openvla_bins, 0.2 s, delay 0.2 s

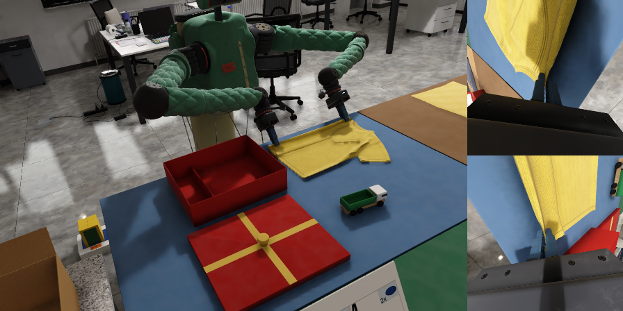R 174 -50 1428, 35 93 -9, 26 -19 -95, 4. L 499 -162 1542, 35 93 -10, -27 20 94, 5. Camera 761, -10 -84 -53

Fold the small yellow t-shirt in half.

128 128 128 128 128 128 15 128 128 127 128 128 128 15
